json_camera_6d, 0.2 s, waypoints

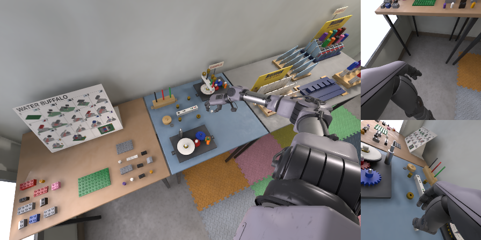R 202 -63 949, -6 48 88, -96 -27 9, 28, tips 15 26 124, 22 68 126, 5 69 125, -11 40 66, -27 37 59. L -107 701 524, 54 40 74, 78 9 -61, 96, tips 15 12 123, 26 -105 124, 5 -106 125, -16 -106 122, -40 -102 103. Base. Head -53 60. Camera 856, 0 -50 -87
{"right": {"position": [0.202, -0.063, 0.949], "rotation": [-0.282, 0.834, -0.475, -0.958, -0.274, 0.087], "gripper": 0.028, "thumb": [0.015, 0.026, 0.124], "index": [0.022, 0.068, 0.126], "middle": [0.005, 0.069, 0.125], "ring": [-0.011, 0.040, 0.066], "little": [-0.027, 0.037, 0.059]}, "left": {"position": [-0.107, 0.701, 0.524], "rotation": [0.311, -0.913, 0.266, 0.785, 0.089, -0.614], "gripper": 0.096, "thumb": [0.015, 0.012, 0.123], "index": [0.026, -0.105, 0.124], "middle": [0.005, -0.106, 0.125], "ring": [-0.016, -0.106, 0.122], "little": [-0.040, -0.102, 0.103]}, "base": [0.000, 0.000, 0.000], "head": [-0.922, 1.048]}

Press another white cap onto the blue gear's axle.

{"right": {"position": [0.217, -0.084, 0.970], "rotation": [-0.272, 0.837, -0.476, -0.961, -0.264, 0.085], "gripper": 0.027, "thumb": [0.015, 0.025, 0.125], "index": [0.022, 0.068, 0.126], "middle": [0.005, 0.069, 0.125], "ring": [-0.012, 0.040, 0.065], "little": [-0.027, 0.037, 0.059]}, "left": {"position": [-0.108, 0.701, 0.524], "rotation": [0.311, -0.912, 0.266, 0.784, 0.089, -0.614], "gripper": 0.096, "thumb": [0.015, 0.012, 0.123], "index": [0.026, -0.105, 0.124], "middle": [0.005, -0.106, 0.125], "ring": [-0.016, -0.106, 0.122], "little": [-0.040, -0.102, 0.103]}, "base": [0.000, 0.000, 0.000], "head": [-0.922, 1.048]}
